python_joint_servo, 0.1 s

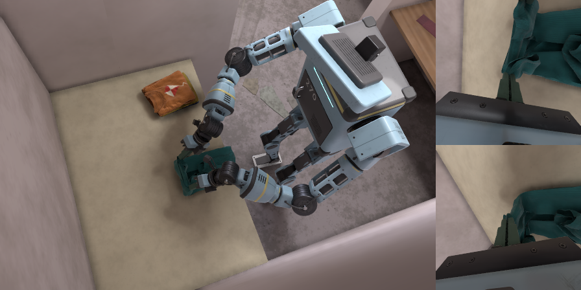R joints 71 10 -76 68 32 -59 -28, 628 -13 128, 61 15 -78, -79 1 -62, 2. L joints 53 18 -46 79 24 -66 -51, 625 128 126, 61 -13 -78, -79 0 -61, 2. Torso joints 511. Base. Camera 814 494 1670, -21 -31 -93, -94 32 11
right.servo_j([1.232, 0.175, -1.327, 1.190, 0.555, -1.035, -0.490])
right.gripper.move(0.002)
left.servo_j([0.925, 0.311, -0.812, 1.385, 0.416, -1.158, -0.896])
left.gripper.move(0.002)
torso.move(0.511)
base.move(0.000, 0.000, 0.000)

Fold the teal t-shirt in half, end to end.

right.servo_j([1.244, 0.148, -1.322, 1.122, 0.571, -1.007, -0.522])
right.gripper.move(0.001)
left.servo_j([0.948, 0.297, -0.809, 1.329, 0.428, -1.133, -0.919])
left.gripper.move(0.001)
base.move(-0.011, -0.001, 0.000)
